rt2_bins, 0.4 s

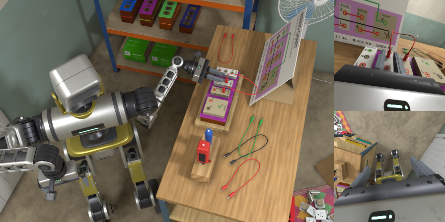R 330 -91 347, 0 0 -100, 0 -100 0, 110. L -131 596 105, 54 82 -19, 84 -54 0, 22. Base. Camera 930 169 1505, -56 9 -82, 25 96 -7

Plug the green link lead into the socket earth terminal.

0 128 128 128 128 128 128 0 140 123 177 128 128 115 203 128 128 128
